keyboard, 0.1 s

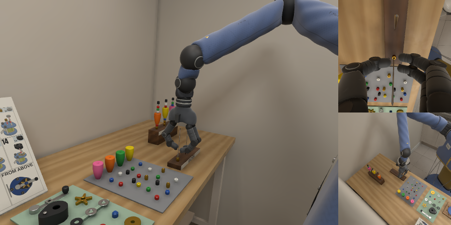R 65 331 805, 0 100 0, 88 0 -48, 15, tips 0 -20 159, 15 17 160, -15 18 160. Base. Camera 393, 2 22 97, 100 -7 0

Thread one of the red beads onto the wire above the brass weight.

> a1 r14 s1 x1
